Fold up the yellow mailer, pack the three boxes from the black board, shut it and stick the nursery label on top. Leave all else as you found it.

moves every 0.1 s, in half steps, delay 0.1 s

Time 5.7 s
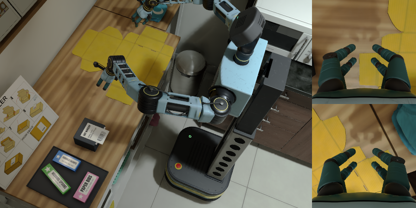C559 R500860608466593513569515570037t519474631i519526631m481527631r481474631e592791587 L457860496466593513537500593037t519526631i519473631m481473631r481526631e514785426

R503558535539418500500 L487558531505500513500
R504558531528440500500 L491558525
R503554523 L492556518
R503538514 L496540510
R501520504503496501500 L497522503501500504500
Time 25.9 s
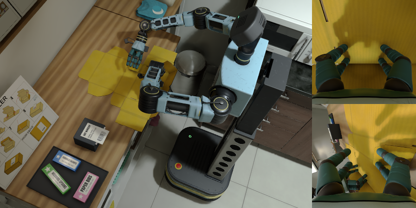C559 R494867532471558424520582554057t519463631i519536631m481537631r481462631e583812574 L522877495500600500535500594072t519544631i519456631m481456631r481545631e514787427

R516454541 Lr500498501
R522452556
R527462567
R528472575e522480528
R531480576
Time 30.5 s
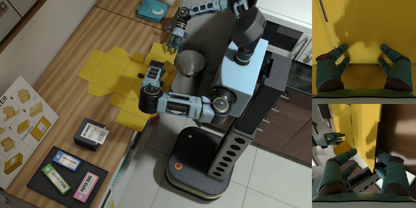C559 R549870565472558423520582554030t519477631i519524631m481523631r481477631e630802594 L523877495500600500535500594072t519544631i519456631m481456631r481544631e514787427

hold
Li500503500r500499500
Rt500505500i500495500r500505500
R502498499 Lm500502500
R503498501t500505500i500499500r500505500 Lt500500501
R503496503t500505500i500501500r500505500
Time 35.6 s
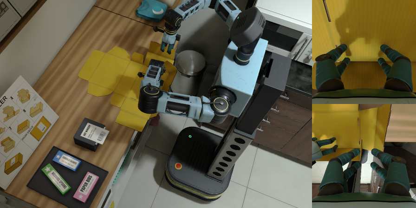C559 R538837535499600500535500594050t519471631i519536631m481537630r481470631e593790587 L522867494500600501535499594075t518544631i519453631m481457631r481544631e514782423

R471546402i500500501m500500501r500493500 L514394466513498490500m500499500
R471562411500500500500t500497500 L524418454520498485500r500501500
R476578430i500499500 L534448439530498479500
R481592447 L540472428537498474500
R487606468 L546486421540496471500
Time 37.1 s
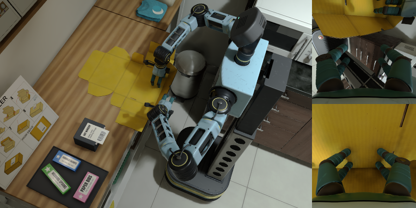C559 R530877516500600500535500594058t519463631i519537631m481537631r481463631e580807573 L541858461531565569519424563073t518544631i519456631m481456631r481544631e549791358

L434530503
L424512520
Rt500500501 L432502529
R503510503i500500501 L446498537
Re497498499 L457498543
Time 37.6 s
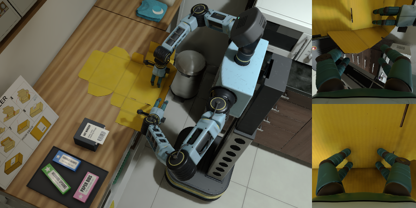C559 R530877516500600500535500594058t519463631i519537631m481537631r481463631e580807573 L528863464529557576520418554073t518544631i519455631m481456631r481544631e542793363

L467498552e450502542
Rt500499500 L469498558i500501500
L449498561
L426498562
L438500561
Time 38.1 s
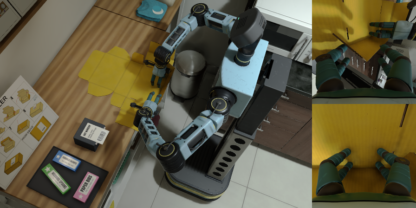C559 R530877516500600500535500594058t519463631i519537631m481537631r481463631e579806573 L519863474529558576520418554073t518544631i519455631m481456631r481544631e531794372

Ri500500499 L467500563i500502500
L502498559
L523498558
L535498550
L544500545i500499500m500501500e483494526
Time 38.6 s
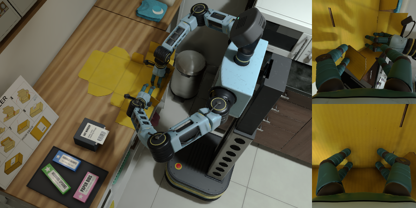C559 R530877517500600500535500594058t519463631i519537630m481537631r481463631e579806573 L517863486529558576520418554072t518544631i519457631m481454631r481544631e525795381

Ri500500501m500501500 L546500535i500499500m500502500
L546500524m500503500
L543498515
L536498509m500503500
L524498506
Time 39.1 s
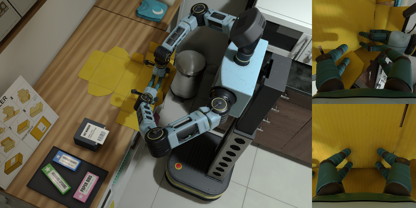C559 R530877517500600500535500594058t519463631i519537631m481537631r481463631e579806573 L525863490529558576521418554073t518544631i519456631m481456631r481544631e523793384

L510500503
L483500496
Ri500501500 L458500487
L436500463m500499500
L429500442
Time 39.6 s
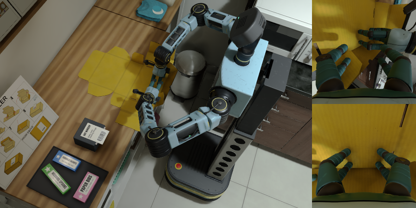C559 R530877517500600500535500594058t519463631i519537631m481537631r481463631e579806573 L523863490529558576521418554073t518544631i519456631m481458631r481544631e524794382

L447500448
Lm500499500
Rr500500501 Lm500499500
Rm500501501 L497500499
L500500500
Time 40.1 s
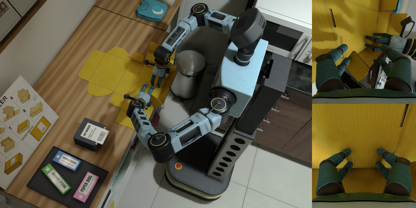C559 R530877516500600500535500594058t519463631i519537631m481537631r481463631e579806573 L515863482529558576520418554073t518544631i519456631m481457631r481544631e526795379

Ri500501501
hold
hold
hold
Rt500499500r500499500 L468498479
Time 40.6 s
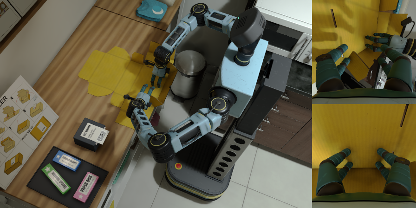C559 R530877516500600500535500594058t519463631i519537631m481537631r481463631e579806573 L515863482529558576520418554073t518544631i519456631m481457631r481544631e527795379

L435496455
L403496442
L391500444502500499500e491504514
R503510501502500506500m500501500 L381502455
R505510502504500511500i500501500 L376506466
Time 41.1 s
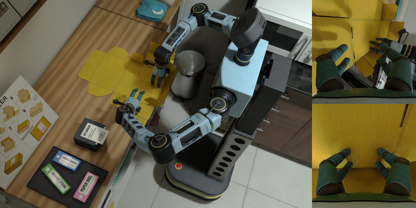C559 R530877516499600501535500594058t519463631i519537631m481537631r481463631e579806573 L497863472529557577520418553073t518544631i519456631m481457631r481544631e526796380

R505510502507500517500 L375508473
R507508501507500519500 L380512481
R507508501508500520500 L396528505
R506508500507500519500 L423544533
R504508500505500513500 L460540555
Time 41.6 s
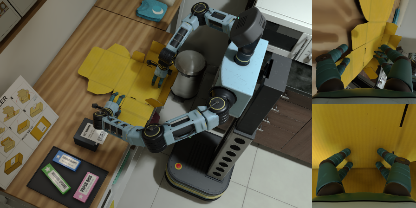C559 R531877516487599505535500594059t519462631i519537631m481537631r481463631e581806575 L475867470530556577520417553073t518544631i519456631m481457631r481544631e519802396

Rt500501500 L491526564
L513512564
L521506558
R499508503497500493500i500499500r500498501 L518502545m500498500
R498510505493500483500 L513498527i500497500
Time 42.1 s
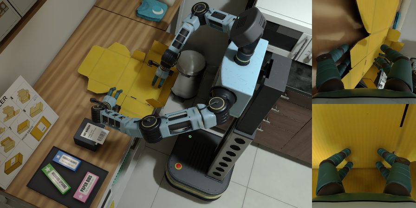C559 R531877516486599506535500594059t519463631i519538631m481538631r481464631e581806575 L475870482529557577520418553070t518544631i519458631m481458631r481544631e518805404

R498512505490500476500 L508494514m500497500
R497514503490500474500 L506490509i500497500m500497500
R497514503493500481500i500499500m500499500 L508474514i500497500
R499514503496500489500 L511458522e493472494
Rr500497500 L513450533
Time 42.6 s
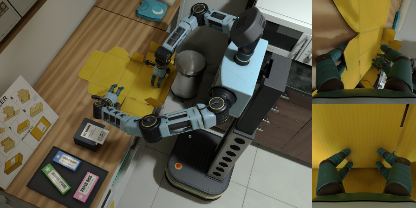C559 R530877516499600500535500594059t519463631i519538631m481538631r481464631e579806573 L476866484529557577520418553074t518544631i519454631m481454631r481544631e517803403

Ri500498500 L518450545m500500501
L522460554i500501500m500501501
L523470562i500502500m500502501
L526484565i500503500m500503500
R503512501 L527498567m500503500
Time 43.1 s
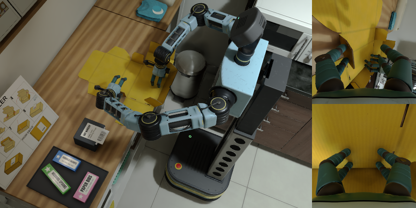C559 R530877516500600500535500594059t519463631i519538631m481538631r481463631e579806573 L480859495529557577520418553074t518544631i519454631m481454631r481544631e516798404

Rr500496501 L525512563i500503500m500503500
Rm500498501 L524524559m500503500
Ri500497501 L520532550m500503500
L516538541
L512534530i500499500m500502500
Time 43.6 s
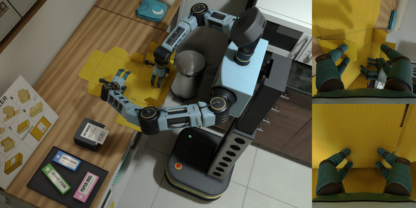C559 R530877516500600500535500594059t519463631i519537631m481537631r481463631e579806573 L484864506529557577520418553072t518544631i519457631m481457631r481544631e516801412

Rt500501500 L507530519i500499500
Lm500499500
Ri500498500 L503508501
Rt500501500 L498486490
L493468477
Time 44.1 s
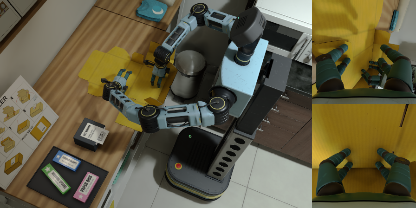C559 R530877516500600500535500594058t519463631i519537631m481537631r481463631e579806573 L485866507529557577520418553072t518544631i519457631m481457631r481544631e516803413

L484454459
L479452444e498468458
L474462431e499472460
L472472425m500499500
L471480423
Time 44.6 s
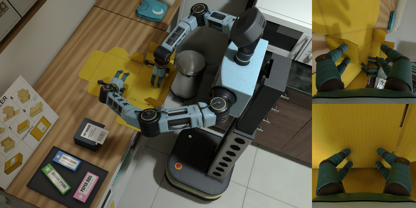C559 R530877516500600500535500594058t519463631i519537631m481537631r481463631e579806573 L480858496529557577520418553073t518544631i519456631m481457631r481544631e516798405

Rm500499500 L472484425
L480488445
hold
Rt500501500 L497498488
Rr500496500
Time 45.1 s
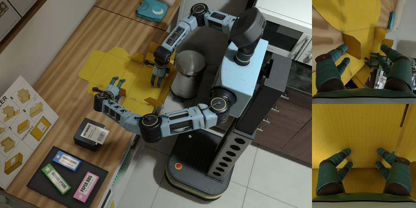C559 R530877516500600500535500594058t519463631i519537631m481537631r481463631e579806573 L477856486529557577520418553073t518544631i519456631m481456631r481544631e517797400

hold
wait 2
L501500502
L500500504
hold
hold
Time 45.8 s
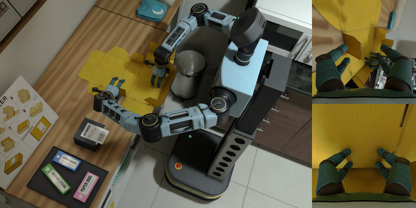C559 R530877516500600500535500594058t519463631i519537631m481537631r481463631e579806573 L477856486529557577520418553073t518544631i519456631m481456631r481544631e517797400

hold
R500500500
hold
hold
Rt500501501
Rr500501500
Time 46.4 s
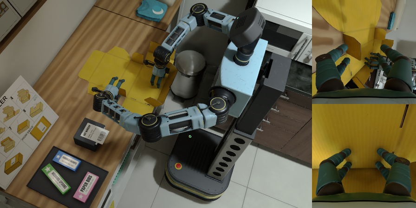C559 R530877516500600500535500594056t519464631i519536631m481536631r481460631e579806573 L476856487529557577520418553073t518544631i519456631m481456631r481544631e517797400

R503498501r500503500
R503500501t500499500i500501500m500501500
L503500501
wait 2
Rt500491500i500508500m500507500r500494500 L502488499484500504500t500489500i500511500m500510500r500489500
Rt500490499 L500476496470500510500t500488500i500512500m500511500r500488500
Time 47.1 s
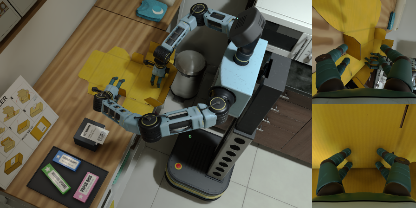C559 R530877516500600500535500594060t519462632i519538631m481538631r481462631e579806573 L476856487529558576520419554069t518542631i519458631m481458631r481543631e517796400

Rt500490499 L500464494458500515500t500488500i500512500m500511500r500488500
Rt500497500 L500460494455502516500t500488500i500512500m500512500r500488500
R504496500t500501500 L500460494453502517500t500495500i500505500m500505500r500495500
R505492502r500499500 L498462494451502518500t500493498i500511498m500511498r500489498
R505484502t500502500 L499468498451500518500t500496500i500504500m500505500r500495500
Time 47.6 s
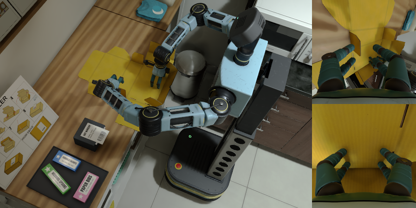C559 R530876516500600500535500594073t519455631i519544631m481543631r481457631e579806573 L476850485522581555528441575038t518526631i519473631m481472631r481528631e516783403

R501480497 L501472502451500518500t500498500i500502500m500503500r500497500
R485482469 L507482508451502518500t500490498i500515496m500515496r500485496
R468490437 L510492513451502518500t500499500i500501500m500501500r500499500
R458502418 L512504519451502518500t500493498i500510497m500511497r500490497
R460516417 L513514523453500517500t500504501i500494502m500494502r500506502
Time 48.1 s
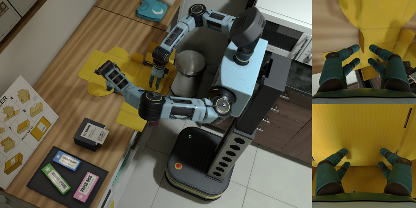C559 R525874508500600500535500594072t519456631i519544631m481543631r481456631e574806567 L476848486511597522534476591019t518518630i519483629m481483629r481517629e515772415

R474526441 L516524524457500515500e503498587
R487532468 L518532523462500513500i500494502e503514577
R497524488 L518544519472500511500e500528558
L517554515481500507500m500499500e499536541
Rr500498500 L512566508e499538529
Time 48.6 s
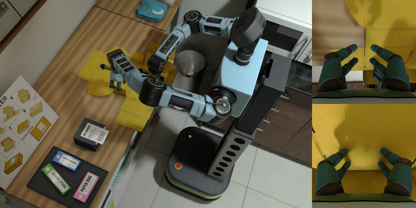C559 R523877502500600500535500594072t518457631i519545631m481544631r481458631e570808560 L479854489504600501535498594029t518523631i519477631m481477631r481523631e516774428

Ri500499500 L508568503
Rt500498500r500497500 L506550500
Ri500498500
Rr500496500
Rt500497500 L501504497
